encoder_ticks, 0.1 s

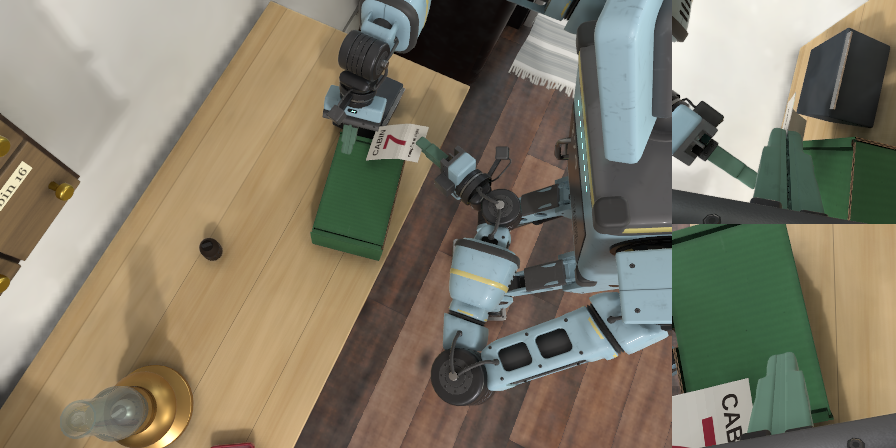R joints 108 32 -85 94 -86 70 -16, 537 -62 163, 10 40 -91, 98 -22 1, 0. L joints 78 27 -90 137 -12 -64 -12, 383 -68 176, 67 -71 -21, -23 7 -97, 0. Torso joints 451. Base. Camera 535 393 1104, 2 -29 -96, -100 -6 0
3281,2411,1079,3120,1071,2843,1861,0,2933,2360,1027,3611,1910,1321,1910,0,451,0,0,2048

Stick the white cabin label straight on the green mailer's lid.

3282,2411,1079,3119,1072,2843,1861,0,2938,2479,1044,3627,1914,1397,1941,0,450,0,0,2048
